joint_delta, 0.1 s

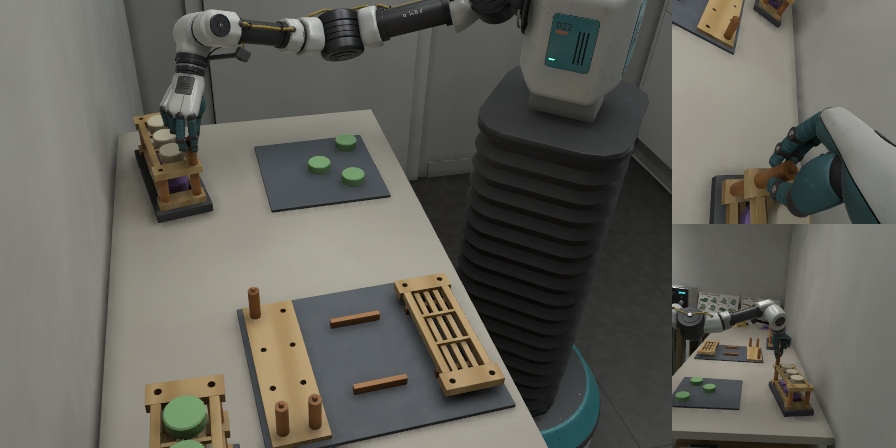R joints 34 64 62 78 -78 -46, 462 -642 164, 7 -3 -100, 93 35 5, 10, tips 15 33 124, 24 56 125, 5 60 125, -10 42 56, -22 42 51. Torso joints 401. Base. Camera 1416 190 912, -70 -37 -61, -47 88 1

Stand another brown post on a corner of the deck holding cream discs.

R503499498498498499490t500499500i500499500m500499500r500500500l501500500 B500500500
